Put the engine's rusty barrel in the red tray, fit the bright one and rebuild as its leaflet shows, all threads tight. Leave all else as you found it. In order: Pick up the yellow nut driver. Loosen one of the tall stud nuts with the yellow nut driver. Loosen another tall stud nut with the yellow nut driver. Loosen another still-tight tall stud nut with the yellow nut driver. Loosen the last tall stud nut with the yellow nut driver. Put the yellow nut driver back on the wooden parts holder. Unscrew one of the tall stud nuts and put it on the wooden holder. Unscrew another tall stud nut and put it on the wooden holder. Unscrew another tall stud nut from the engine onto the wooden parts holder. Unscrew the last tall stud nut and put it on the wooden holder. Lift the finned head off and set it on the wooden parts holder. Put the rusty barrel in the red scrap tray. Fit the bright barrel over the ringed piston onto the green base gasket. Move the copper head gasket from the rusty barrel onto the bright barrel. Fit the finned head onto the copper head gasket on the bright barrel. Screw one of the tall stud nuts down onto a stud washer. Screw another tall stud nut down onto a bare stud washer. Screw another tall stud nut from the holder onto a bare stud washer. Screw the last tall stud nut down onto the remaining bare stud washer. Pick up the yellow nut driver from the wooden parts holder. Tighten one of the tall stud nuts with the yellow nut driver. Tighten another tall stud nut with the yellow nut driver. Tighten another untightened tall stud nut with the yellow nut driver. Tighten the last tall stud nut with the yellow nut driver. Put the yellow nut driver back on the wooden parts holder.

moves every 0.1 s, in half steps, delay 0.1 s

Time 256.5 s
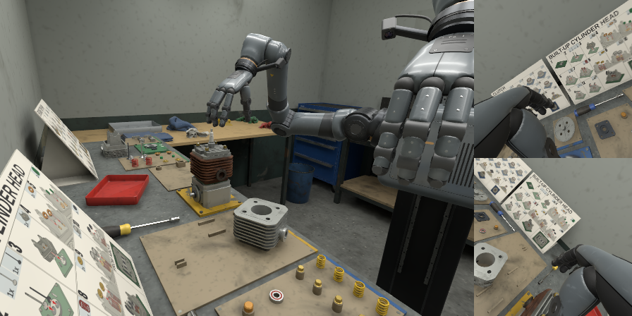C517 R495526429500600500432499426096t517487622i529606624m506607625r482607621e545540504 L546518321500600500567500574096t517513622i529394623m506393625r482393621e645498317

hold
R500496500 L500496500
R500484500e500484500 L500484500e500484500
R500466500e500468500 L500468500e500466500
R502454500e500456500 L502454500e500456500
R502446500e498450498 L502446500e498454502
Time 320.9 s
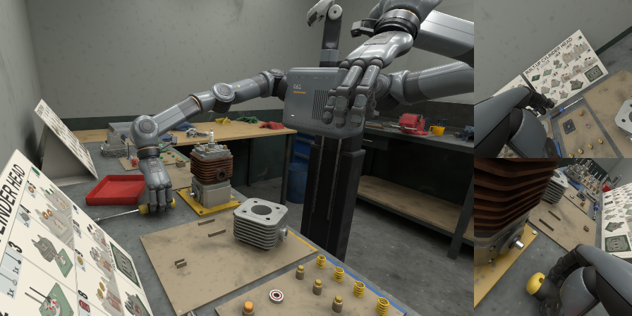C517 R444590423493599515552516416025t517524624i525565625m506566625r486563621e482518502 L546512359500600500577500564096t517513622i529394623m506393625r482393621e648488402

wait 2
Rt505542482i498475490m500489495r500494498
Rt501519495i499489497m500495498r500497499
Rt500499500i500501500m500501500r500501500
Rt500499500i500501500
Rt500499500i500502500m500502500r500502500
Rt500499500i500502500m500502500r500502500
Rt500496500i500504500m500504500r500505500
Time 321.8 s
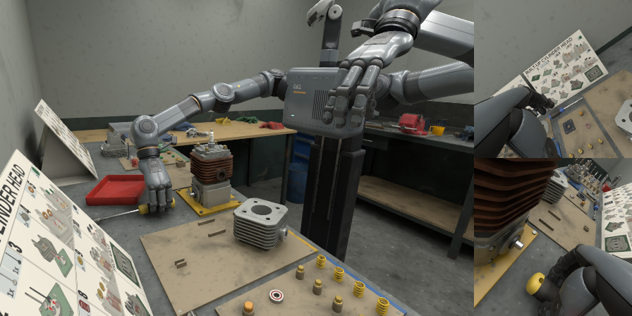C517 R444590423493599515552516416030t517521624i525568625m506568625r486565621e482518502 L546512359500600500577500564096t517513622i529394623m506393625r482393621e648488402

Rt500493499i501508499m500509500r499511500
Rt500495500i501508500r499511500
Rt500498500i501505500
Ri500502500
Rt500501500
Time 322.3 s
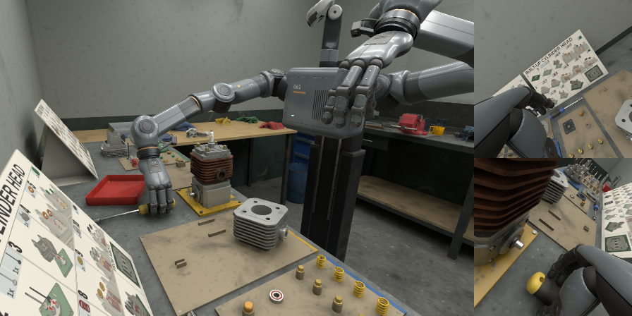C517 R444590423493599515552516416044t517516624i526577625m506577625r485577621e482518502 L546512359500600500577500564096t517513622i529394623m506393625r482393621e648488402

hold
Rr500499500
hold
Rt499501500
hold
R500498500
R500486500
R500470502
R500448502
R500430504
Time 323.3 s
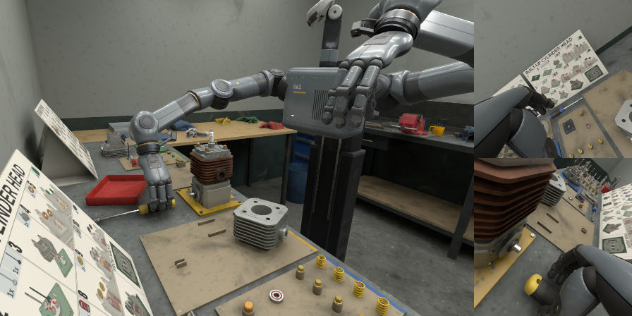C517 R444584423493599515552516416044t516517624i526577625m506577625r485577621e479512504 L546512359500600500577500564096t517513622i529394623m506393625r482393621e648488402

R497418510
R494416521
R487414531
R481414542502500498500
R480420546
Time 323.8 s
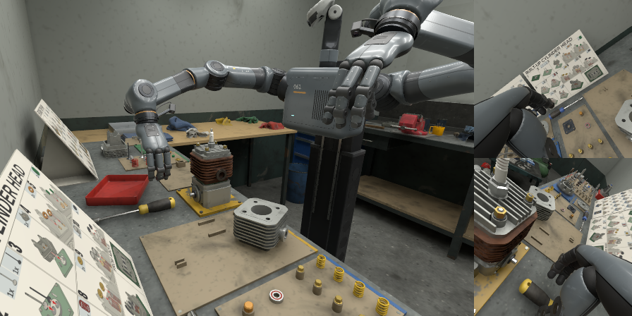C517 R441561430493599515552516416044t516517624i526577625m506577625r485577621e473495514 L546512359500600500577500564096t517513622i529394623m506393625r482393621e648488402

R481426542
R487444533
R492462523
R495482510
R498494502
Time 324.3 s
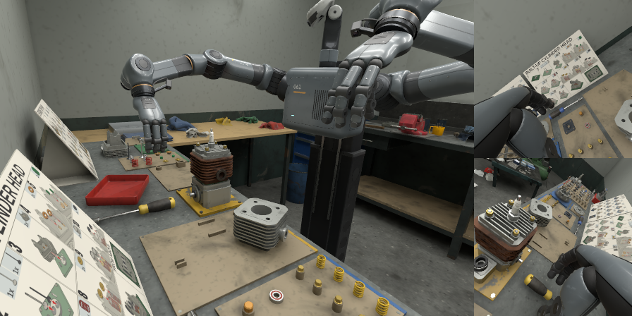C517 R438547437493599515552516416044t516517624i526577625m506577625r485577621e472487521 L546512359500600500577500564096t517513622i529394623m506393625r482393621e648488402

hold
hold
hold
Rt500498500i500503500m500497499
Rt500490501i501511501m500484491r501492498
Rt500480501i502521501m500472475r502475483
